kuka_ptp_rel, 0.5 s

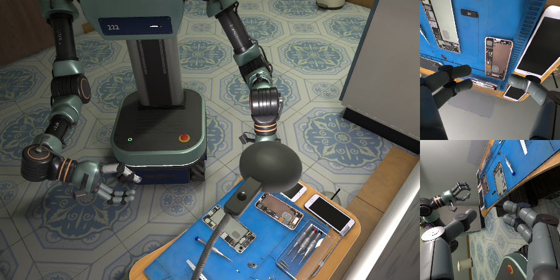R joints 36 -5 63 -119 89 -95, 607 22 541, 4 91 -41, 25 -41 -88, 40, tips 0 -29 145, 12 28 146, -12 28 146. L joints 13 29 103 23 -91 -34, 553 395 486, 40 9 -91, -72 64 -25, 50, tips 0 34 131, 12 -33 132, -12 -32 132. Torso joints 313. Camera 1089 231 1211, -70 0 -72, 2 100 -2

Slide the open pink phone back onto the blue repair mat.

END
